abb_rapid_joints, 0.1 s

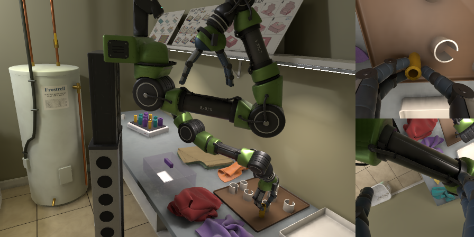R joints 29 79 128 20 115 -14, 233 -344 1479, 0 0 -100, 100 0 0, 126, tips 0 -75 146, 12 74 147, -12 74 147. L joints -48 45 45 -36 -72 -113, 577 -236 915, 0 0 -100, 97 23 0, 16, tips 0 17 145, 12 -16 146, -12 -16 147. Torso joints 674. Base. Camera 37 -1031 1590, 15 94 -32, 99 -15 5
T_ROB_R: MoveAbsJ [28.7,79.2,128.4,19.9,114.6,-14.1], vmax, fine, tool0;
T_ROB_R: g_MoveTo 126.1;
T_ROB_R: Set_thumb [0.0,-74.8,145.6];
T_ROB_R: Set_index [11.5,73.6,146.7];
T_ROB_R: Set_middle [-11.5,73.6,146.7];
T_ROB_L: MoveAbsJ [-47.8,45.1,45.0,-36.1,-71.9,-113.0], vmax, fine, tool0;
T_ROB_L: g_MoveTo 16.0;
T_ROB_L: Set_thumb [0.0,16.9,145.2];
T_ROB_L: Set_index [11.5,-16.2,146.0];
T_ROB_L: Set_middle [-11.5,-16.4,146.8];
Set_torso [673.9];
Set_base [0.0,0.0,0.0];

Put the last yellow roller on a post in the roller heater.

T_ROB_R: MoveAbsJ [28.7,79.3,128.5,19.9,114.6,-14.1], vmax, fine, tool0;
T_ROB_L: MoveAbsJ [-47.6,43.4,52.8,-35.0,-76.7,-116.9], vmax, fine, tool0;
T_ROB_L: g_MoveTo 0.3;
T_ROB_L: Set_thumb [0.0,10.0,142.4];
T_ROB_L: Set_index [11.5,-11.8,144.1];
T_ROB_L: Set_middle [-11.5,-9.1,143.9];
Set_base [0.0,-0.1,0.0];
